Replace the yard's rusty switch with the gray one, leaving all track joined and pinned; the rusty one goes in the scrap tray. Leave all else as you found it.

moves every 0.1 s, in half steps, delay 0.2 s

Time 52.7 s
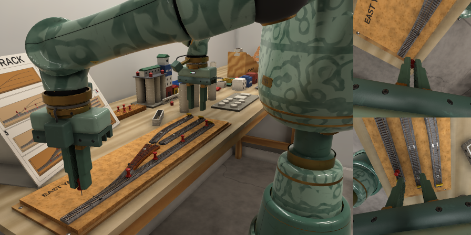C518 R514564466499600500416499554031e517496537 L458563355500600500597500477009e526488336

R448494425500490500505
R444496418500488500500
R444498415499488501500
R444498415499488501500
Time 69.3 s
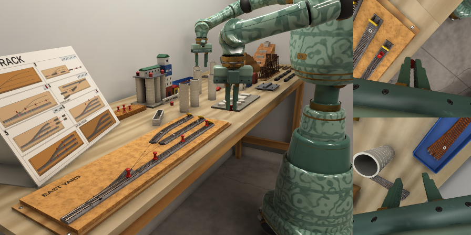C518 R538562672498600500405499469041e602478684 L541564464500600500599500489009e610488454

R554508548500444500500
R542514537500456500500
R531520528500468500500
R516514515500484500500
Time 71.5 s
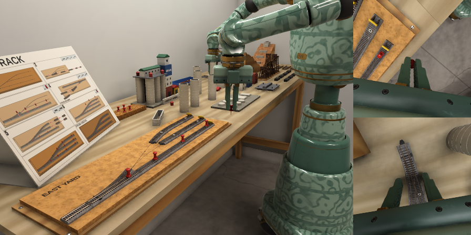C518 R555580686499600500439500420041e611478689 L541564464500600500599500489009e610488454

hold
hold
R500500500501500499460
hold
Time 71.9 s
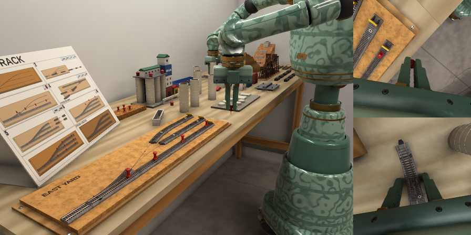C518 R555581686499600500439500420041e610479689 L541564464500600500599500489009e610488454

hold
hold
R503494500
R503484500
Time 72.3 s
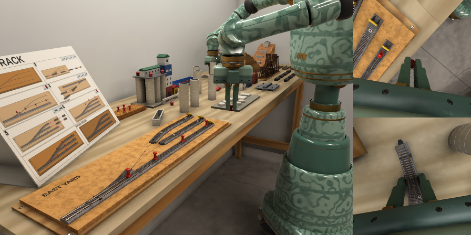C518 R555581686500600501439500420029e610479689 L541564464500600500599500489009e610488454

R500472500
R500462500
R501466499
hold
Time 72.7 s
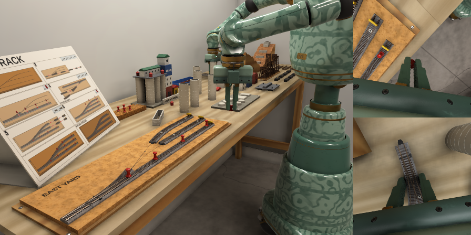C518 R555577686500600501439500421029e611477689 L541564464500600500599500489009e610488454

hold
hold
R500498500
R500494500
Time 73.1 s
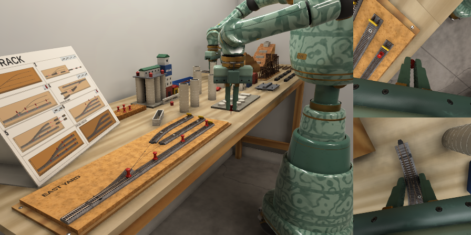C518 R555574686500600501439500421029e613475690 L540564464500600500599500489009e610488454

R501472499
R502446496
R502428487500502500500
R501418475500504500500
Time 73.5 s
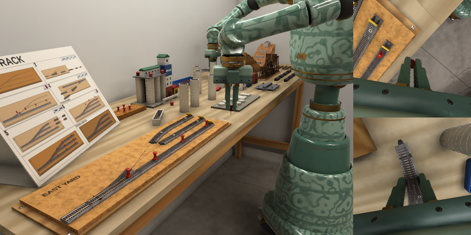C518 R555570686500600501439500421029e614474691 L540564464500600500599500489009e610488454

R503420456500508500500
R503430438500512500500
R501450421500516500500
R501470407499520499500
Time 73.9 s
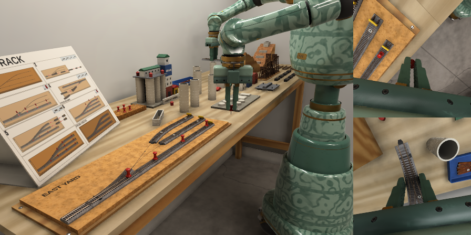C518 R555553679499600501435500424029e620469693 L541564464500600500599500489009e610488454

R502486398499522499500
R501494394500522500500
R501498394500522500500
R501500394499522501500e449520476
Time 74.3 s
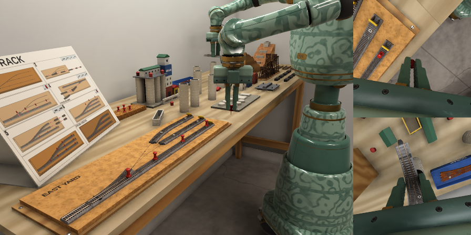C518 R555547658499600501424500435029e617470692 L541564464500600500599500489009e610488454

R502500395499522501500e442518469
R502498395499522499500
R502498395499522499500
R501498394499522501500
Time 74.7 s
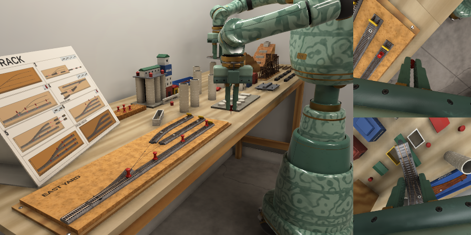C518 R554547634499600501414500448029e605474687 L541564464500600500599500489009e610488454

R502500393499522501500
R502500395500522500500
R502498395500522500500
R501498394499522501500
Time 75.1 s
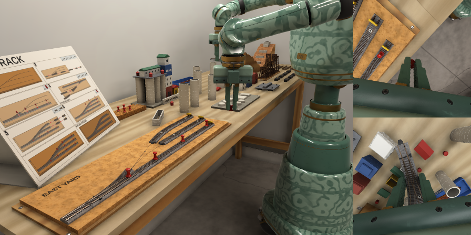C518 R555547610499600501407500464029e590480675 L541564464500600500599500489009e610488454

R501498394499522501500
R502498395499522501500
R502498395500522500500
R502498395499522499500
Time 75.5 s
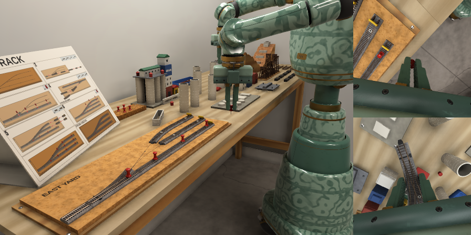C518 R554546587499600501402499480029e577486658 L540564464500600500599500489009e610488454

R502498395499520501500
R502498395499520501500
R502500398499522501500
R502500401499522501500
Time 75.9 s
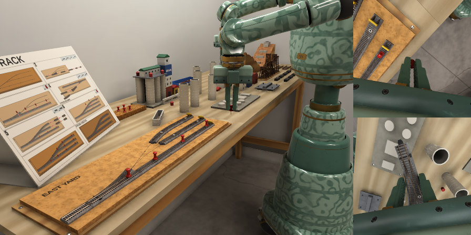C518 R554546563499600501400499497029e569489637 L540564464500600500599500489009e610488454

R500502408499518501500
R500504416499516501500
R500508435499514501500
R501512453499510501500
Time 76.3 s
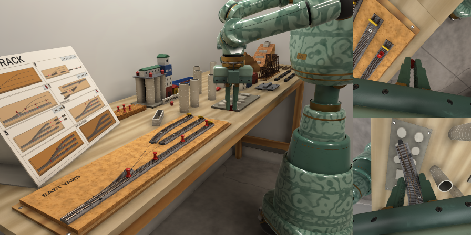C518 R554547542499600501401499512029e567491615 L540564464500600500599500489009e610488454

R500510476
hold
hold
hold
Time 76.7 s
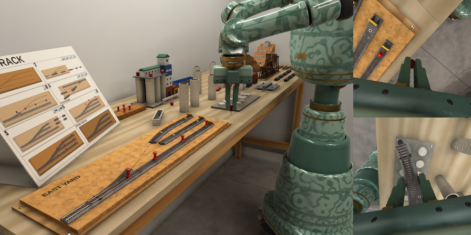C518 R554549533499600501402499519029e569492604 L541564464500600500599500489009e610488454

hold
B501501500
B502503500
B503504499
R501500499 B505506499
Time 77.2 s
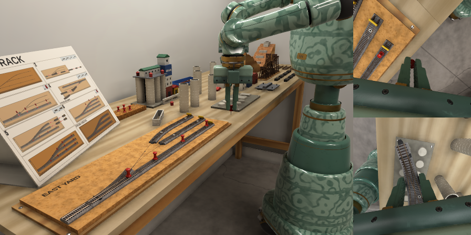C518 R554549533499600501402499518029e569492604 L540564464500600500599500489009e610488453

B507508499
B508510498
B510512498
B511514498
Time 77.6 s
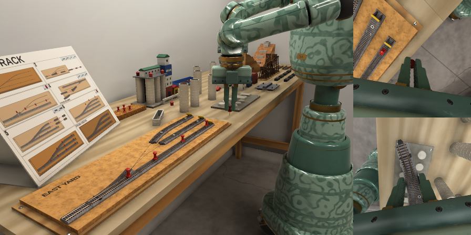C518 R552549530499600501402499519029e567492601 L539564461500600500599500489009e608488451

B512516498
B514518497
B515519497
B516520497
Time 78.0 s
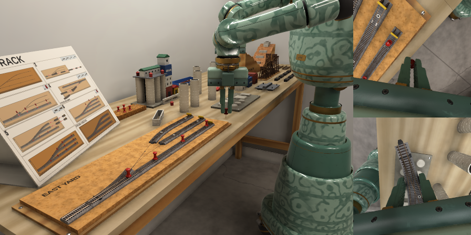C518 R549549524499600501402499519029e564492594 L535564455500600500599500488009e604488444

B518522497
B519523497
B520525497
B521526496
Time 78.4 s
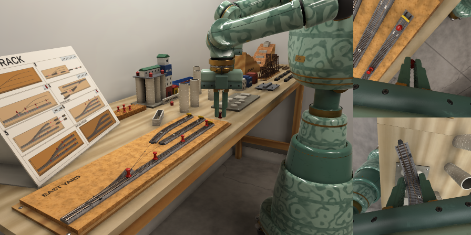C518 R544549514499600501402499520029e560492585 L529564446500600500599500487009e598488434

B522527496
B522528496
B523529495
B524529495
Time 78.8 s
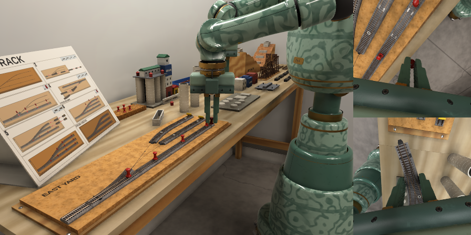C518 R537549502499600501402499521029e553492573 L521564434500600500599500486009e590488422

B525530496
B525531496
B525532495
B526532495
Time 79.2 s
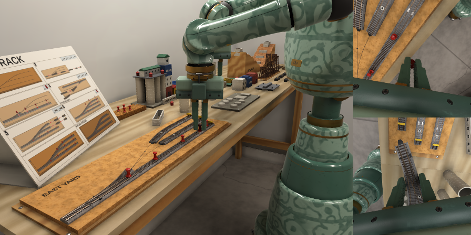C518 R528549489499600501403499523029e546492559 L512564421500600500599500485009e581488407

B526533495
B526533495
B527533495
B527532496
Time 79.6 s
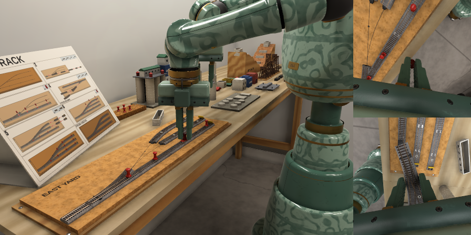C518 R519549474499600501403499524029e538492544 L502564406500600500599500483009e571488392

B526532495
B525532495
B525532495
B525532496
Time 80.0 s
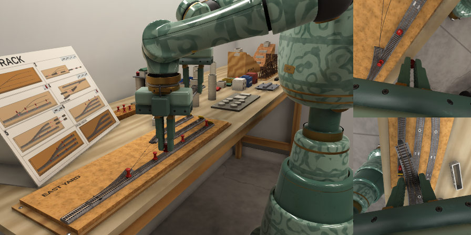C518 R510549460499600501403499526029e530492529 L491564392500600500598500482009e560488377

B525531496
B524530496
B524529495
B523528495
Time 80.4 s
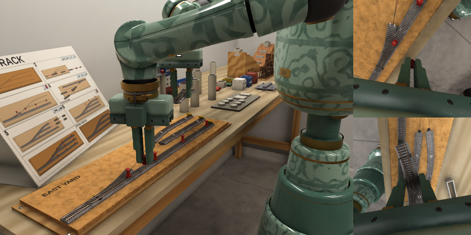C518 R501549446499600501404499527029e522492515 L481564378500600500598500480009e550488362

B522527496
B521526497
B520525497
B518523496
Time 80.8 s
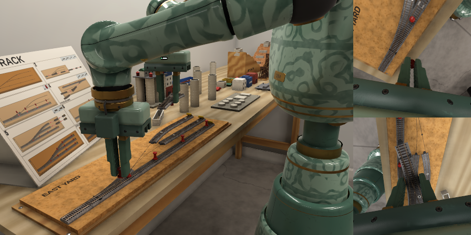C518 R492549433499600501404499528029e514492502 L471564366500600500598500479009e540488349

B517522496
B517521497
B516519498
B514517498
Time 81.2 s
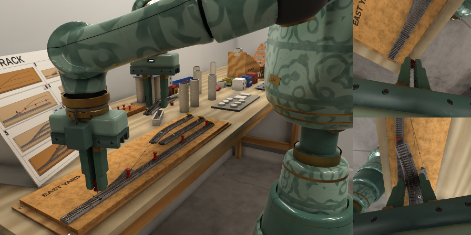C518 R485549423499600501404499529029e507492492 L464564356500600500597500478009e532488338

B512516497
B511514497
B510512498
B509511499
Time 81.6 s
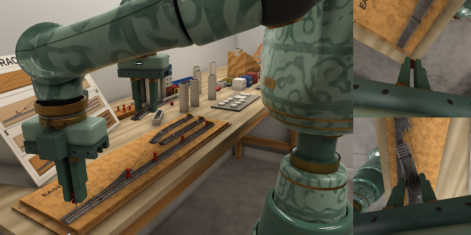C518 R479549415499600501405499530029e502492484 L457564348500600500597500477009e525488330

B507509499
B505507499
B504505499
hold
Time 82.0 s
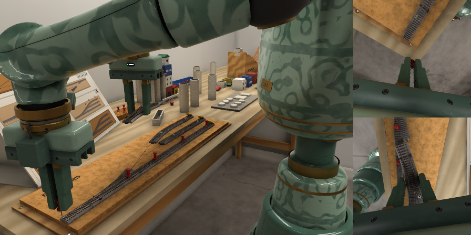C518 R476549411499600501405499530029e499492479 L454564344500600500597500477009e521488325

hold
hold
hold
hold
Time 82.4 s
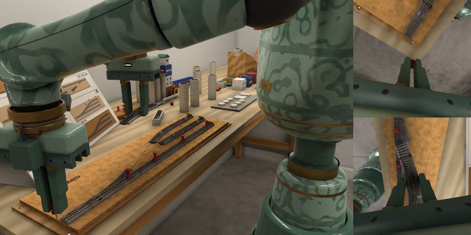C518 R475549409499600501405499531029e498492478 L453564343500600500597500476009e520488324

hold
hold
R503500503
R504510516e499500517
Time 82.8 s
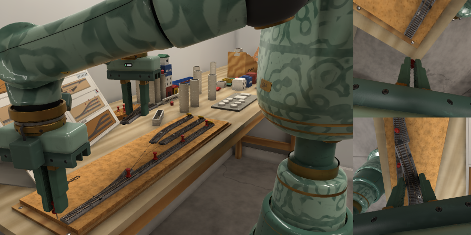C518 R475549409499600501405499531029e498492478 L453564343500600500597500476009e520488324

R506520527499500501500e499500531
R504524526
R502524514
R504516504
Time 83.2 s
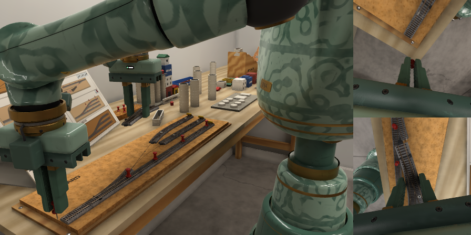C518 R476551412498600500405498531029e498492482 L453564343500600500597500476009e520488324

hold
hold
R499498501
R500502500
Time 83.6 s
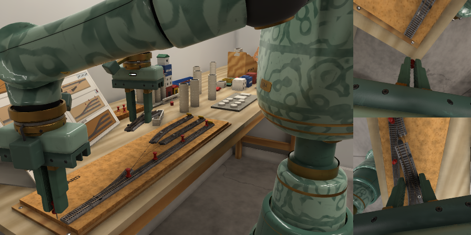C518 R476555414498600500405498531029e499494483 L453564343500600500597500476009e520488324

R500526494
R499552493
R499566493
R500566494
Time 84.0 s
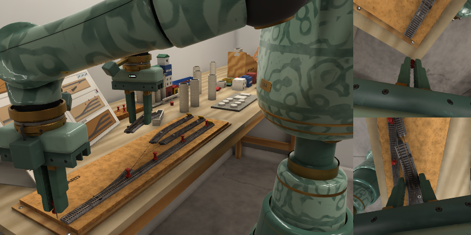C518 R476557414498600500405498531029e499495482 L453564343500600500597500476009e520488324

R502552496
R501536499e505508493
R501518501e499498499
hold
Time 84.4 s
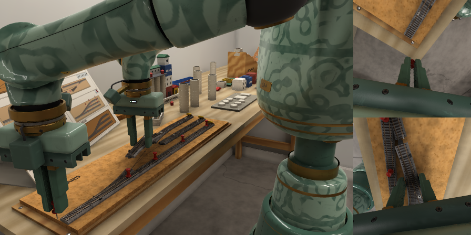C518 R476571413499600500405498530029e503502479 L453564343500600500597500476009e520488324

hold
hold
R500500500
R500504500500498500500
R500508500
